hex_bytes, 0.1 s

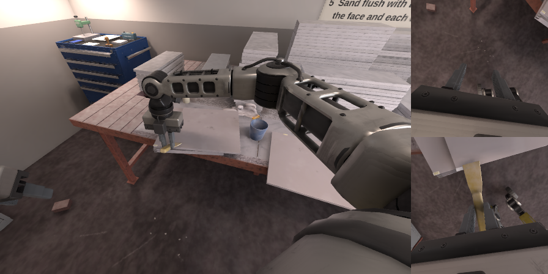R -129 389 380, -1 100 -7, 99 0 -14, 19. L -378 322 157, -7 94 33, 98 0 21, 55. Base. Head -27 43. Camera 1322, 0 68 73, 100 0 0

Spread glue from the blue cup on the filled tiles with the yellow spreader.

8067E98517F27F87EBFFF8008008008008008007F4800800800800800
